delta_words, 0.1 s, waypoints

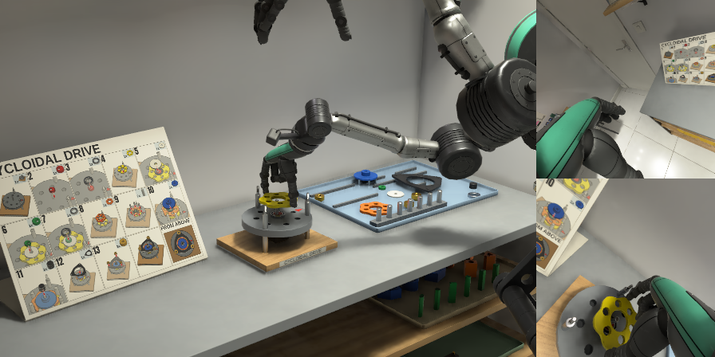R 23 647 1707, -1 100 0, -62 -1 79, 55, tips 15 -2 124, 15 93 126, 7 44 67, -10 41 60, -21 40 54. L 52 207 1198, 0 100 -1, 100 0 3, 96, tips 15 12 123, 21 -106 124, 4 -106 125, -13 -107 122, -28 -104 102. Base. Camera 1572, 0 34 94, 100 0 0

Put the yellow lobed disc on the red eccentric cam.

R down 7 near 1 tipaway 0 close 14t500507501i500493501m500500501r500499501l500500500 L right 0 tipaway 0 B500500501
